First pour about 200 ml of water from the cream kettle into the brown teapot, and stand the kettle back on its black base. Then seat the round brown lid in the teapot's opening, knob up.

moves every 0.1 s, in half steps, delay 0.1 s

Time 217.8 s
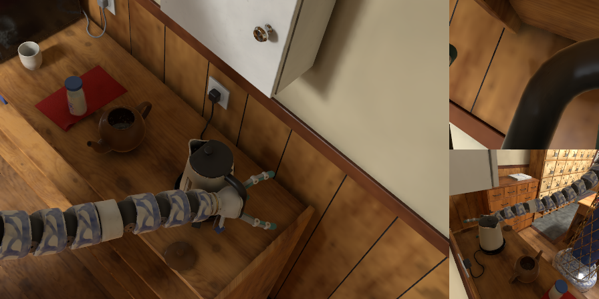C557 R563839426589535531470492595142t500418647i571541647m430540647e440800380

Re505510493
R499496499
hold
Re505506493
R497496503
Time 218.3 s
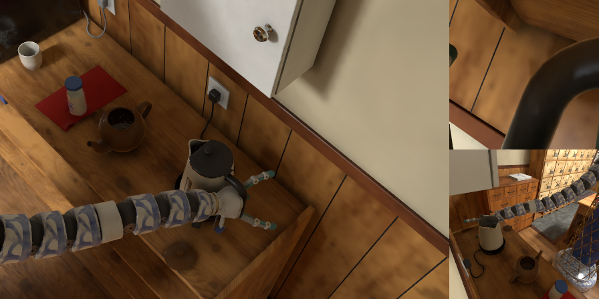C557 R564838425589534531470492595142t500418647i571541647m429541646e440802379

hold
R499496501
hold
R499496501t500505500i496498500m504498501
R497496503503496497500t500512500i489494500m511494500
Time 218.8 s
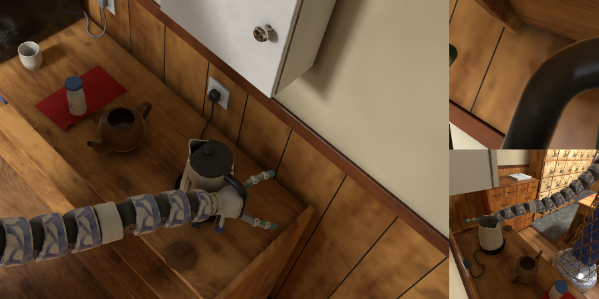C557 R563838426589534531470492595142t500419647i570540647m429541647e440803379

R496494504503494492500t500512500
R494494502505490488500t500510499i491495499m509495499e507504475
R494492505505488485500t500506499i491495499m509495499
R494492505505486482500t500505500i492495500m508495500
R494480511506484476500t500505500i496498500m504497500
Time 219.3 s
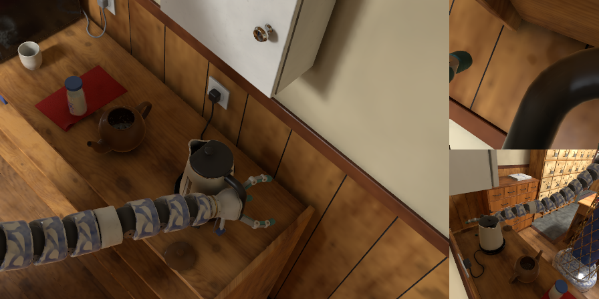C557 R563839425589530534467492594112t500434646i554532647m445532646e440805377

R495474515507482472500t500504500m501499500
R493470517507480469500t500502501i492494500m509495500
R493470517507480469500t500511501i480487499m522488499
R489478515506480473500t500521500i469481496m532482496
R487488512504484478500t500501499i506503500m494503500
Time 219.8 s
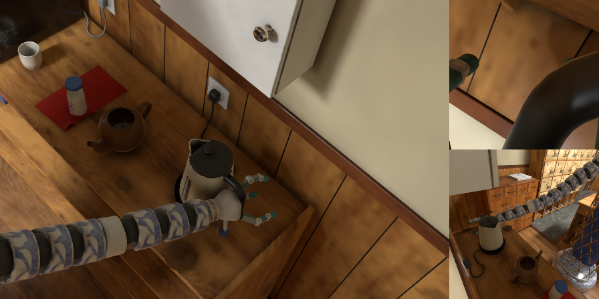C557 R563836428589515544456495590075t500447647i536521646m464521646e444801370

R488492508504486480500
R491492508504488480500
R491494505504488483500
R494490502504492486500e534474502
R496488501m499501500e522482504
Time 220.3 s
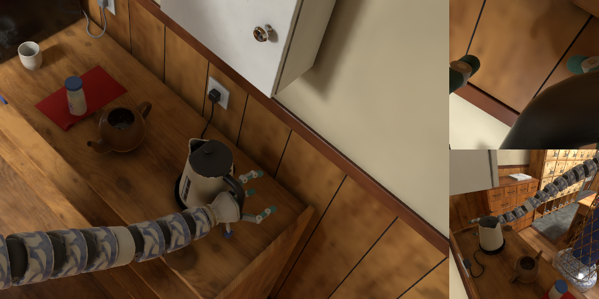C557 R562834429585503552448498585102t500441646i551529647m449529647e452796366

Re508494506
Rt500507500i496498500m504498500
R497494500t500513500i490494500m510494500
Rm510494500
Ri490494500m510494500
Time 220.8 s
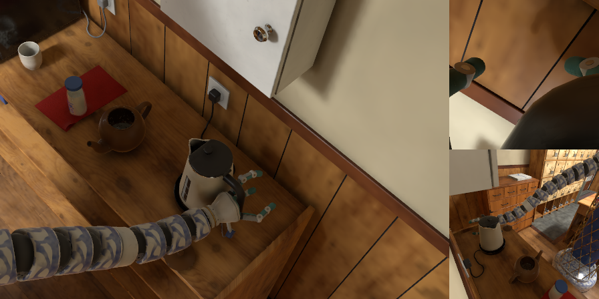C557 R562834430585501553447499585085t500451646i544525647m456525647e453794367

Rt500503500i490494500m510494500
Rt500510500i491495500m509495500
Rt500506500i493496499m507496499
R496496498t500502500i497498500m503499500
Rt500503500i495497499m505497499
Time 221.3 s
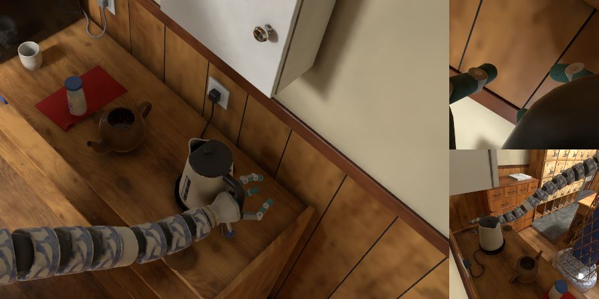C557 R562834430585501553447499585062t500459646i533519646m467519646e453795367

Rt500512498i486492496m514492496
Rt500502500i497499500m502499500
Rt500500501i503502501m497502501
Rt500496501
hold
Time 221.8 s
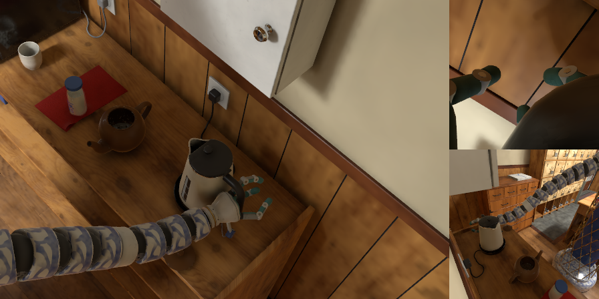C557 R562834429585501553447499585056t500462647i530518646m469518646e452795367

Rt500505500i496497500m504498500
Rt500512500i490494500m510494500
Rt500512500i490494500m510494500
Rt500512500i489494500m510494500
Rt500512500i489494500m510494500
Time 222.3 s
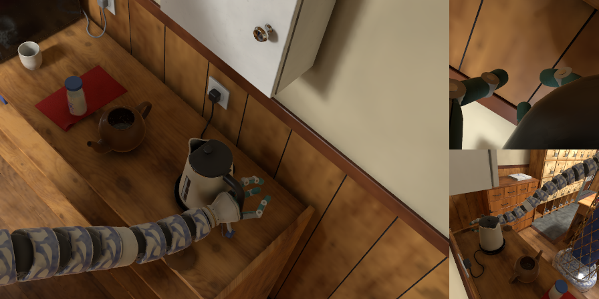C557 R562834429585501553447499585035t500475647i522512647m478513647e452795367

Rt500511500i490495500m510494500
Rt500505498i493496497m507496497
Rt500503500i497498500m503498500
Rt500506498i493496497m507496497
Rt500513495i485491492m514492493
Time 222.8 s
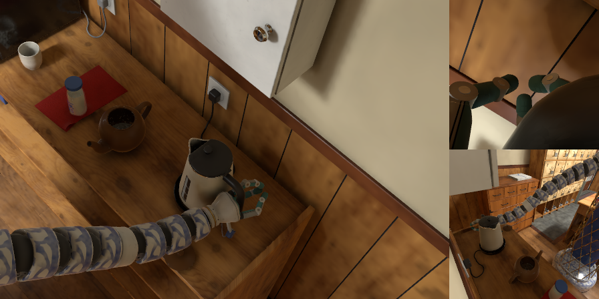C557 R562834429585501553447499585013t500486646i512507646m487507646e452795367

Rt500501500i499499500m501499500
Rt500496502i505503503m496502503
hold
hold
hold
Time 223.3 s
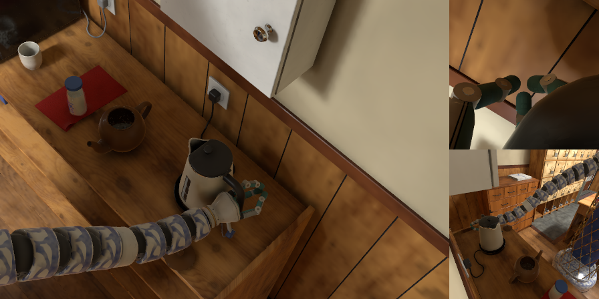C557 R562834429585501553447499585011t500486646i512507647m488507647e452795367

hold
hold
R494496500
hold
hold
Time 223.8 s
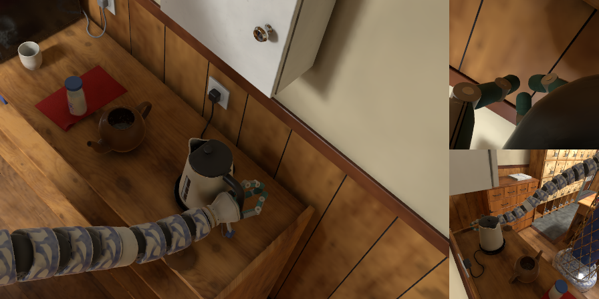C557 R561834429585501553448499585012t500486647i512507647m488507647e452795367

hold
hold
hold
hold
R489496494499498499500
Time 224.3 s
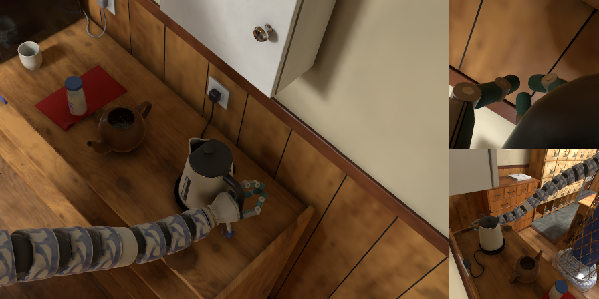C557 R561834429585501553447499585012t500486647i512507647m488507647e452795367

R481496490499498496500
R475498484e490506474
R471498486e486506472
R470496484e488498468
R468496483
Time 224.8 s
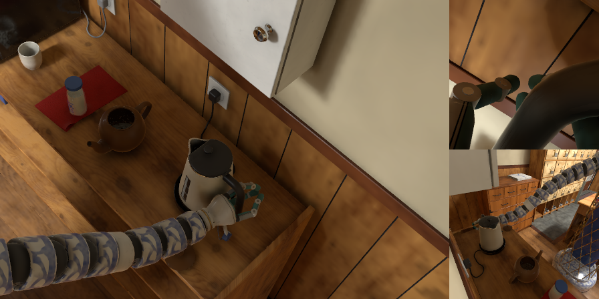C557 R558834427585500553447500585012t500486647i512507647m488507647e450795362

R467498484
R470496484t500494500i505503500m495503500
R473494484t500482500i515509500m485509500
R477494486t500479500i518511500m482511500
R481498490m485509500
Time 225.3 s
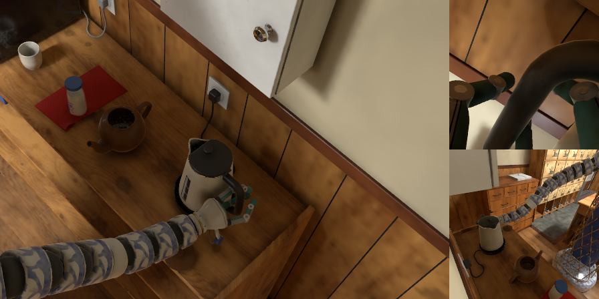C557 R552834424585500553447500585038t500471647i523513647m477513647e449792356

R486498494
R492496494
R493496495i503500500
R495496497i503500500
hold
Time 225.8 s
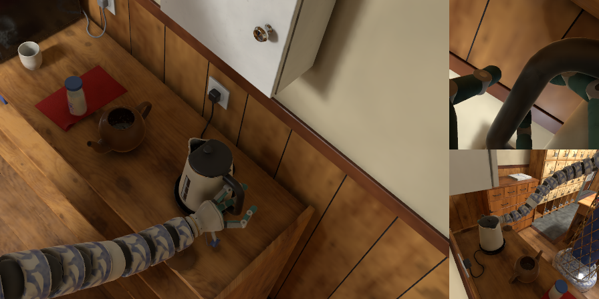C557 R550834423585500553447500585055t500464647i530519647m469518647e449791354

R494496500i503499500
R493496498
Ri503499500
R493498498499500499500
R493498498
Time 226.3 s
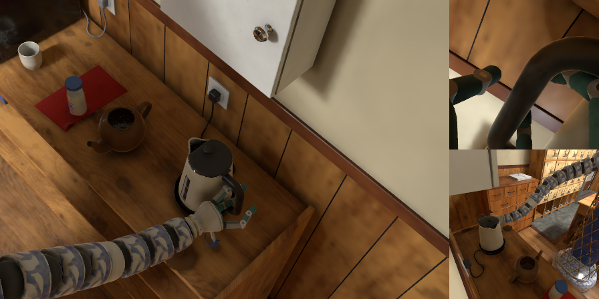C557 R550834422585500553447500585056t500464647i531518647m469518647e449790354

R492498497i502500499
R486498494
R479498489e494498484
R467498481
R458498473
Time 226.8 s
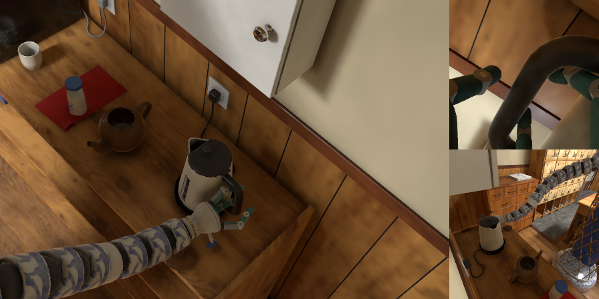C557 R547834421585500553447500585056t500464647i532518646m469518647e448789352

R448496469i502500501
R445498466i499500501
R457498476
R477496486
R490496495
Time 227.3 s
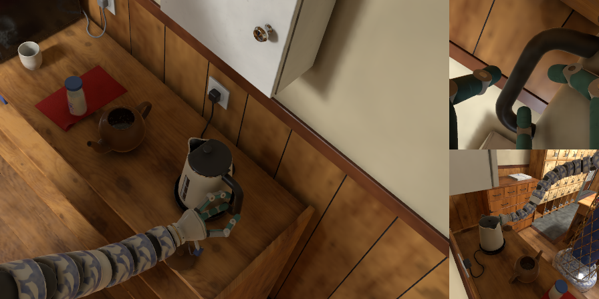C557 R538834415585500553447500585057t500464647i532518647m469518647e447784347

hold
hold
hold
R497496500
hold
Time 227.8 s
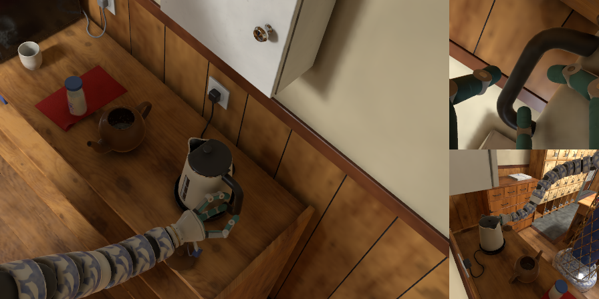C557 R538834415585500553447500585056t500464647i532518647m469518647e447783346

hold
hold
hold
hold
hold
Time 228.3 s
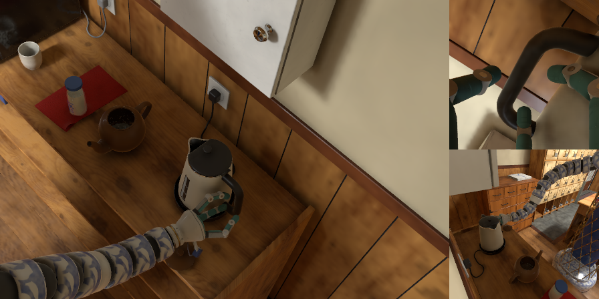C557 R538834415585500553447500585056t500464647i532518647m469518647e447783346

hold
hold
hold
hold
hold
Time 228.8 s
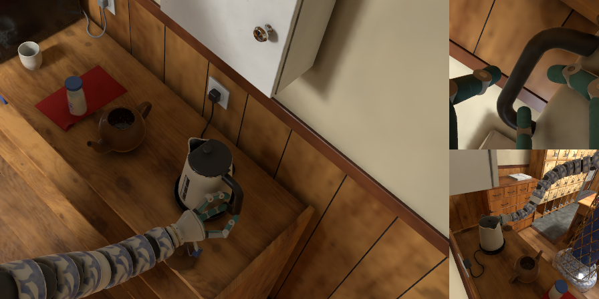C557 R538834415585500553447500585056t500464647i532518647m469518647e447783346

hold
hold
hold
hold
hold
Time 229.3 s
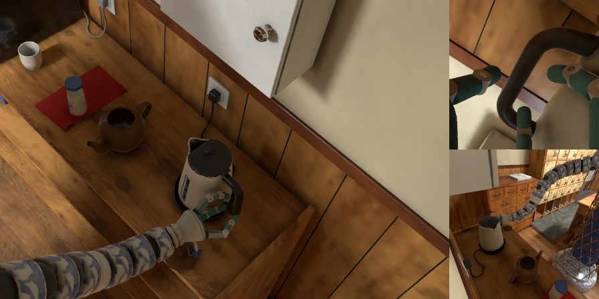C557 R538834415585500553447500585056t500464647i532518647m469518647e447783347

hold
hold
hold
hold
hold
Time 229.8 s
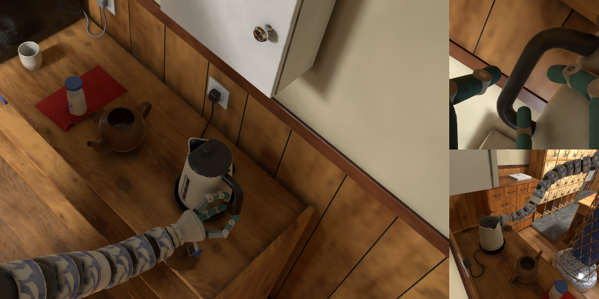C557 R538834415585500553447500585056t500464647i532518647m469518647e447783346

hold
hold
hold
hold
hold
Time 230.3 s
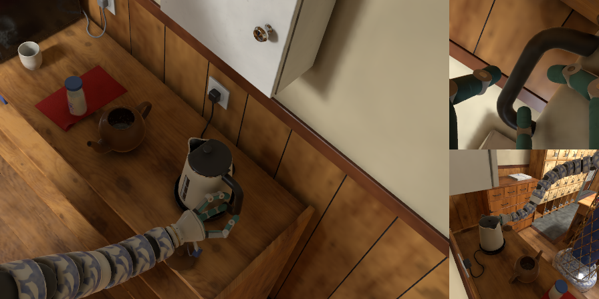C557 R538834415585500553447500585056t500464647i532518647m469518647e447783347

hold
hold
hold
hold
hold
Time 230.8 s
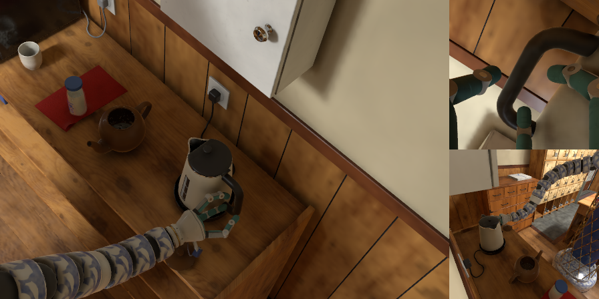C557 R538834415585500553447500585056t500464647i532518647m469518647e447783346

hold
hold
hold
hold
hold
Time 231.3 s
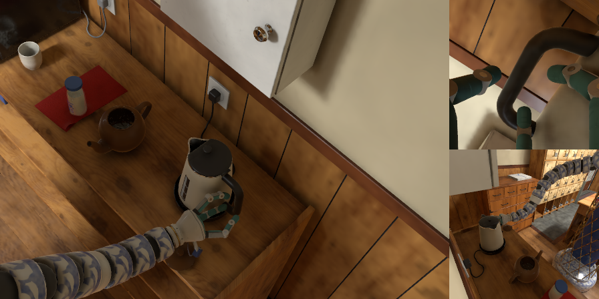C557 R538834415585500553447500585056t500464647i532518647m469518647e447783347

hold
hold
hold
hold
hold
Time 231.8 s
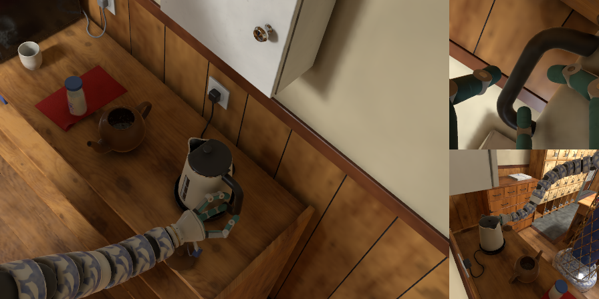C557 R538834415585500553447500585056t500464647i532518647m469518647e447783346

hold
hold
hold
hold
hold
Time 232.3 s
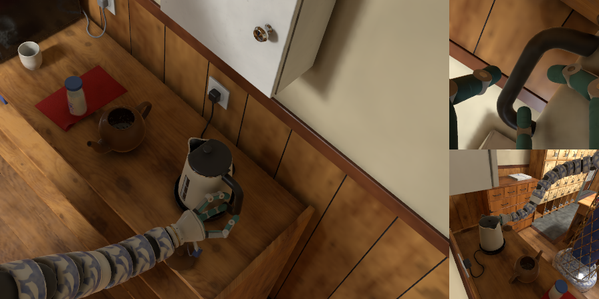C557 R538834415585500553447500585056t500464647i532518647m469518647e447783346

hold
hold
hold
hold
hold
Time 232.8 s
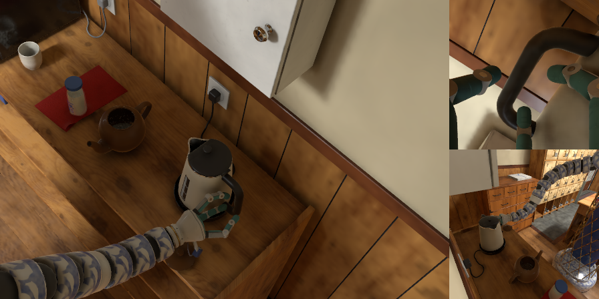C557 R538834415585500553447500585056t500464647i532518647m469518647e447783346

hold
hold
hold
hold
hold
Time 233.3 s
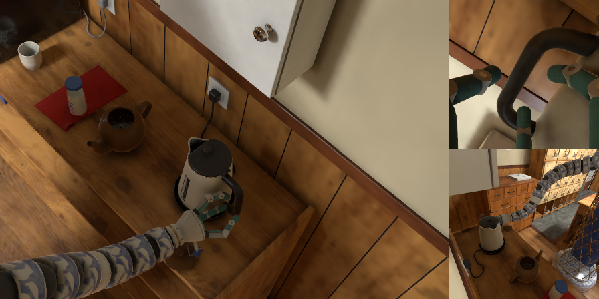C557 R538834415585500553447500585056t500464647i532518647m469518647e447783347

hold
hold
hold
hold
hold
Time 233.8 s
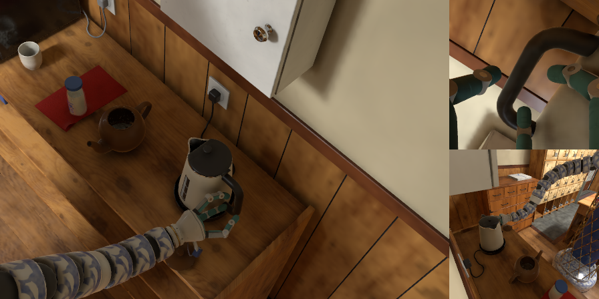C557 R538834415585500553447500585056t500464647i532518647m469518647e447783346

hold
hold
hold
hold
hold
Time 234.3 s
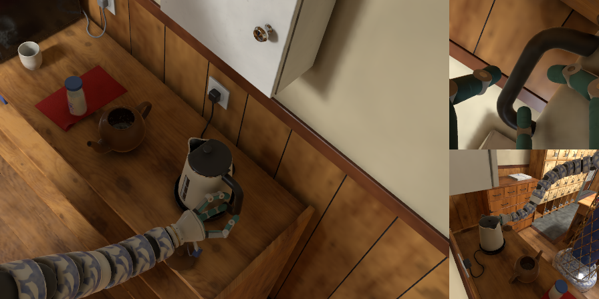C557 R538834415585500553447500585056t500464647i532518647m469518647e447783346

hold
hold
hold
hold
hold
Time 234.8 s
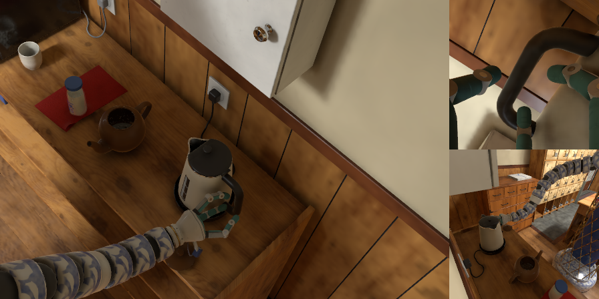C557 R538834415585500553447500585056t500464647i532518647m469518647e447783346

hold
hold
hold
hold
hold
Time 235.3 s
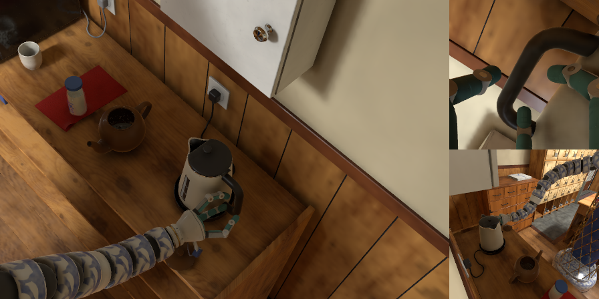C557 R538834415585500553447500585056t500464647i532518647m469518647e447783346

hold
hold
hold
hold
hold
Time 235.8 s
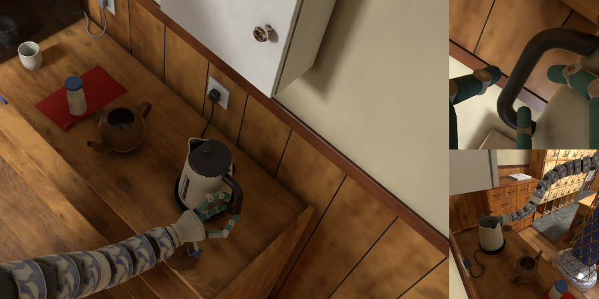C557 R538834415585500553447500585056t500464647i532518647m469518647e447783346

hold
hold
hold
hold
hold
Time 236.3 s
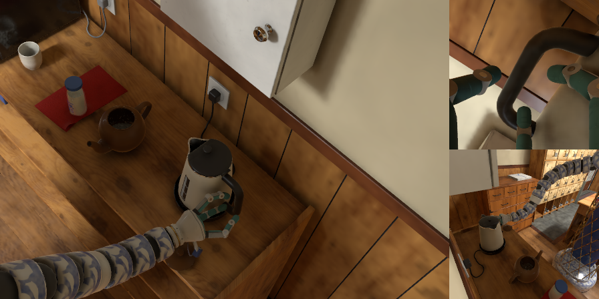C557 R538834415585500553447500585056t500464647i532518647m469518647e447783347

hold
hold
hold
hold
hold
